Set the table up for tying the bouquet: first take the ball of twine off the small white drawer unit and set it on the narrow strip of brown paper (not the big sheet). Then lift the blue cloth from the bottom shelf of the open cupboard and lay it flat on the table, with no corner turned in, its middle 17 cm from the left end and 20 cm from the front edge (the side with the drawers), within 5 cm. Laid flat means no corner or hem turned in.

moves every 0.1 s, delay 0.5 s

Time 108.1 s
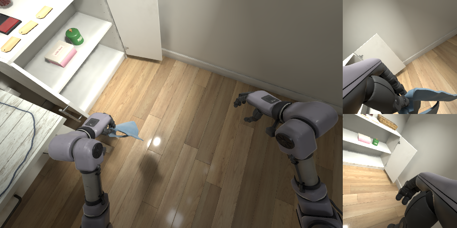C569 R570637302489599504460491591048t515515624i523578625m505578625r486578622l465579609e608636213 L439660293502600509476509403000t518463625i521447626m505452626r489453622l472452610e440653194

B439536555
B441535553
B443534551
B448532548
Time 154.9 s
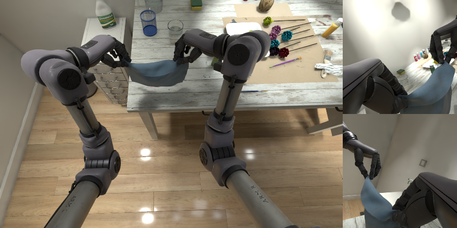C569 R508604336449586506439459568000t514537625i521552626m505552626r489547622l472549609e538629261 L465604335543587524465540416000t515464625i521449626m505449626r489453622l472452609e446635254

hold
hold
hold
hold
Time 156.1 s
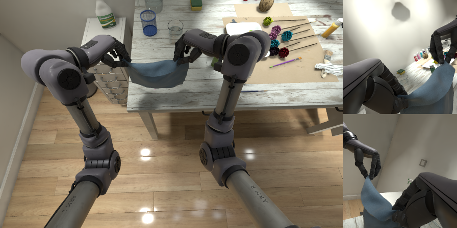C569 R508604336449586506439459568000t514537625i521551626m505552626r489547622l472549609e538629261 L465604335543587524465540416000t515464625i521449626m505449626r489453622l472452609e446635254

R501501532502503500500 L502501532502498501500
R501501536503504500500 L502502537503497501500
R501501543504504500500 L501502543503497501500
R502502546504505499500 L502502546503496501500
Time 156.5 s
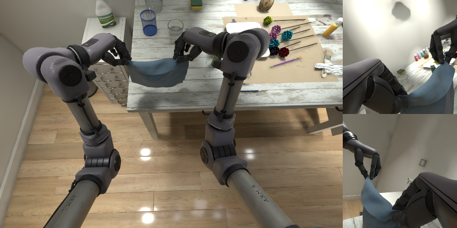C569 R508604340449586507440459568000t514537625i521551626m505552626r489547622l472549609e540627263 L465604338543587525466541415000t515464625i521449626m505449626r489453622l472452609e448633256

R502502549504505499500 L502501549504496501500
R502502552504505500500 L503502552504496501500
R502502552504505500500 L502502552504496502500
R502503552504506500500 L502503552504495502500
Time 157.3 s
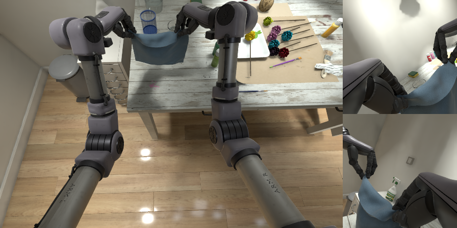C569 R509606375451585518447454571000t514537625i521552626m505552626r489547622l472549609e546608279 L467606374538586534471546416000t515464625i521449626m505449626r489453622l472452609e452616272

R501541483495498497500 L502542483494500502500
R500544468494497496500 L502544468493501502500
R500537463495496495500 L501537463493501503500
R500532462494496493500 L502532462492501504500
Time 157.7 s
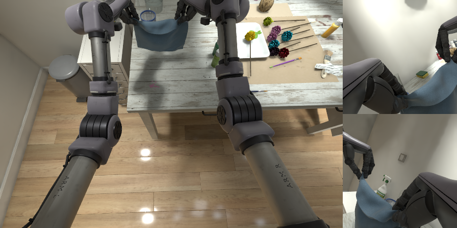C569 R510610393452585523450453573000t513537625i521552626m505552626r489547622l472549609e547591287 L467610392534586538474547416000t515464625i521449626m505449626r489453622l472452609e453605278

R500530460494495492500 L502530460492501505500
R500530458495495492500 L502530458492502505500
R500530458495495492500 L502529458492502505500
R500527462495496493500 L502526462493502504500
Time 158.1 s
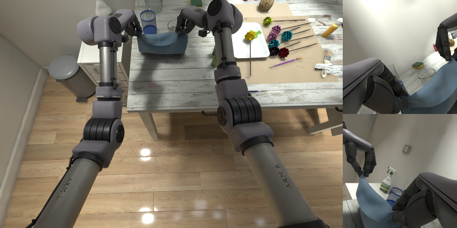C570 R511626385456589515446460574000t513537625i521551626m505552626r489547622l472549609e546606280 L468626384532590531473539412000t515464625i521450626m505449626r489453622l472452609e455617271

R499522467496496494500 L502523467494502503500
R500520471496496495500 L501521471494501503500
R500518474497497496500 L501518475495501503500
R500514479497497496500 L501514480496501502500
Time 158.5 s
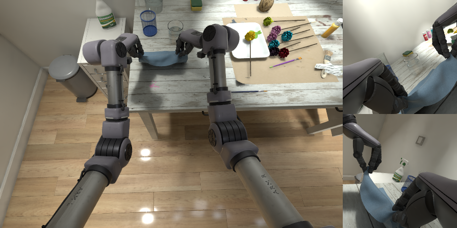C569 R511639368465594506437472573000t513537625i521551626m505552626r489547622l472549609e542622269 L469639366526594520470528409000t515464625i521450626m505449626r489453622l472452609e459629259

R500511484 L501511484496501502500
R499508489498498498500 L500508489
R500505493 L500505493
R500502497
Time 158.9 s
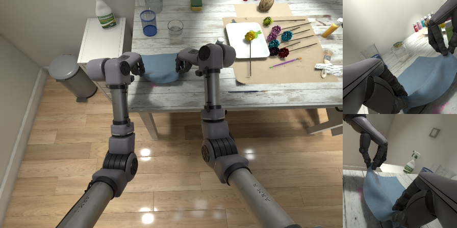C569 R511648354473596500432481571000t513537625i521551626m505552626r489547622l472549609e539629261 L469648353522597512467519407000t515464625i521450626m505449625r489453622l472452609e462636250

L500500499499500500500
hold
hold
hold
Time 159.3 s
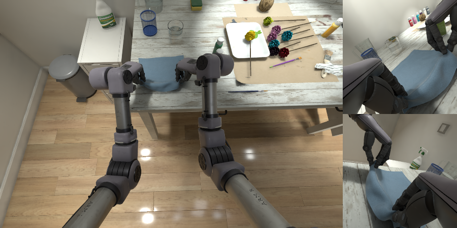C569 R511653347476597496429485569000t514537625i521551626m505552626r489547622l472549609e537632257 L469653346520598508466515407000t515465625i521450626m505449625r489453622l472452609e464638247

hold
hold
hold
hold
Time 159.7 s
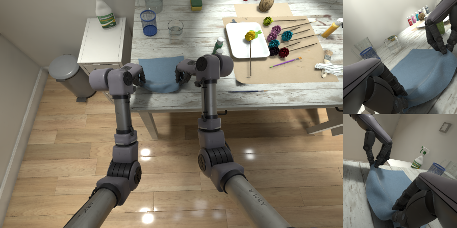C569 R511653347477597496429486569000t514537625i521551626m505552626r489547622l472549609e537632257 L469653346520598507466514407000t515465625i521450626m505449625r489453622l472452609e464638247

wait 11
R500501500 L500501501
R500503501500500499500 L501503502500501501500
R500505502 L500505502
R500505503 L500506502500500501500
R500505503 L500506502
R500505502500500499500 L501505502
R500505502 L500505503
R499505503 L500505503500500501500
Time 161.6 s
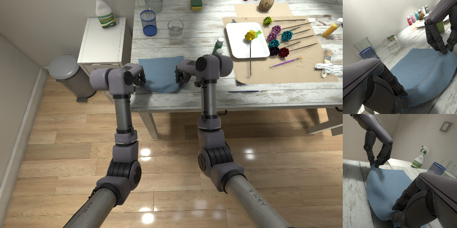C569 R512654347477597496429486569000t513537625i521551626m505552626r489547622l472549609e537632257 L469654346519598507465514407000t514465625i521450626m505449625r489453622l472452609e464638247

R500505503 L500505503
R500505502501500499500 L501505502
R500505502 L500506502
R499506502 L500506502500500501500
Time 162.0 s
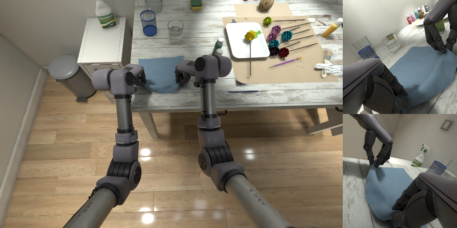C569 R512656348478598496429487569000t513537625i521551626m505552626r489547622l472549609e538632258 L469656347518598507465513407000t514465625i521450626m505449625r489453622l472452609e463638247

R500506503 L500505503
R501506503500501499500 L501505503500500501500
R501507502 L500506502
R500507501500500499500 L500506501
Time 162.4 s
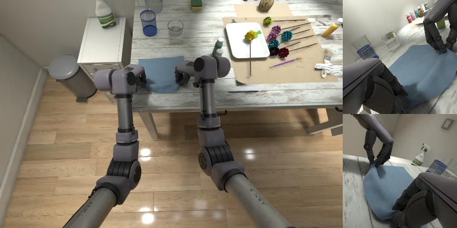C569 R511659349479598497429487569000t513537625i521551626m505552626r489547622l472549609e538631258 L469659348518598507465513407000t514465625i521450626m505449625r489453622l472452609e463638247

R500500498500500500500 L500500498
R500499497
hold
hold
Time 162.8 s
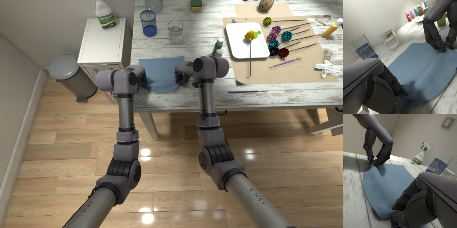C569 R512660351480598497429487570000t514537625i521551626m505552626r489547622l472549609e538631258 L469661349516598507465513407000t514465625i521450626m505449625r489453622l472452609e463638248

L500500500
hold
hold
hold
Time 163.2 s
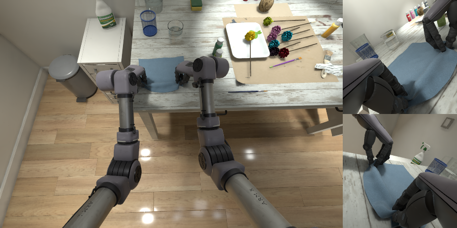C569 R512660351479598497429487570000t514537625i521551626m505552626r489547622l472549609e538631258 L469660349516598507465513407000t514465625i521450626m505449625r489453622l472452609e464638247

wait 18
Rt505531485i499483492m500493495r500504500l499503501 Lt504468486i499517492m500506496r500496501l499496501
R500502498t503509495i500504500m500508499r498518502l498512502 Lt502491496i500497499m500491499r498482502l497484502
Rt501484500i502523500m500523500r498528501l494526501 Lt501514500i502476501m500475501r498472501l495475501
R500501499t501474501i503526499m500526500r498527500l494527499 Lt500523500i502475500m500473500r498474500l495477499
Rt501473501i502524498m500520499r499515498l496518498 Lt500526500i502481499r499487498
Ri502517498m500508500r499507499l498508498 Li501489499r499492499l498493499
Rt500490499i500505500m500502500 L500501499t500510500m500498500l499495499
